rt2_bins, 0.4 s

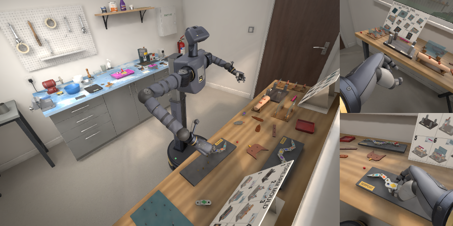R 390 -487 59, 13 57 -81, 97 -22 0, 8, tips 15 31 124, 16 64 125, 7 45 63, -10 43 56, -22 42 51. L 359 459 101, 39 -68 -61, -86 -50 1, 15, tips 15 -26 124, 15 -68 126, 7 -43 74, -10 -40 66, -21 -39 60. Base. Camera 601 -1178 824, -47 68 -56, 85 52 -9

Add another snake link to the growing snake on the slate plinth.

0 126 126 122 129 128 128 255 128 128 128 128 128 128 128 128 128 128 128 128 128 128 128 128 128 128 128 128 128 215 128 128 128 128 128 128 128 128 128 128 128 128 128 128 128 128 128 128
